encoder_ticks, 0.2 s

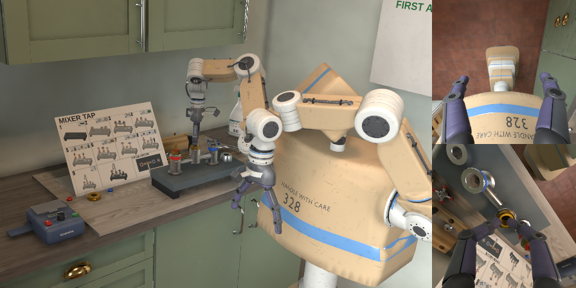R joints 40 146 -77 87 -70 40 -1, -68 -682 185, -1 -2 -100, 71 70 -2, 9, tips 0 -13 145, 0 13 146. L joints 155 -15 -113 82 -49 66 -70, 283 -31 273, 0 0 -100, 0 -100 0, 126, tips 0 75 146, 0 -74 147. Torso joints 518. Base. Camera 1099 684 864, -64 -68 -35, -74 67 6
2498,3714,1171,3041,1250,2508,2034,9,0,-13,145,0,13,146,3812,1873,767,2985,1487,2796,1256,126,0,75,146,0,-74,147,518,0,0,2048

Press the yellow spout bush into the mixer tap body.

2498,3710,1168,3037,1249,2517,2029,19,0,-17,147,0,19,148,3813,1874,766,2984,1487,2797,1255,126,0,75,146,0,-74,147,518,0,0,2048
